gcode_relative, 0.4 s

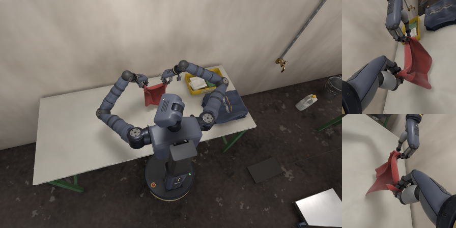R 489 -79 1096, 2 2 -100, 39 92 3, 3, tips 18 41 122, 21 59 125, 4 59 124, -13 56 122, -28 57 109. L 498 98 1096, 2 -2 -100, -52 85 -3, 1, tips 16 -41 122, 22 -60 126, 4 -56 124, -12 -53 121, -27 -55 109. Base. Camera -368 184 2170, 47 -18 -87, -28 -96 5

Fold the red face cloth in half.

T1 G91 G1 X-20.5 Y-2.9 Z-2.9 A-0.4 B0.6 C11.9 S0.0
T2 G91 G1 X-24.8 Y-0.1 Z-3.3 A0.4 B0.0 C-9.6 S0.0
